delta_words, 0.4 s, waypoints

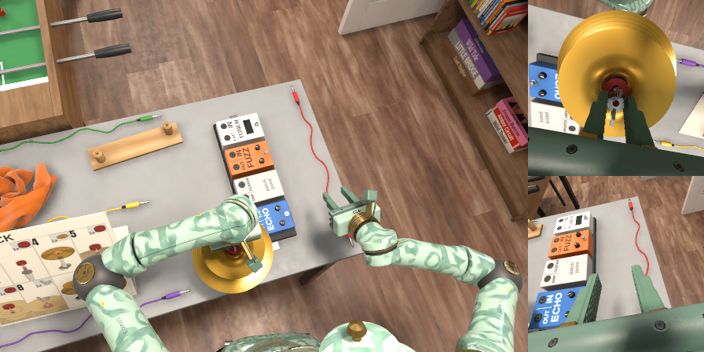R 268 1015 359, -28 57 77, 94 0 35, 40. L 13 1005 228, 0 100 0, -95 0 -30, 21. Base. Camera 1204, 8 93 37, 100 -8 0

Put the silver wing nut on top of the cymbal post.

R right 0 L right 1 down 5 near 3 tipaway 0 close 21 B500500500
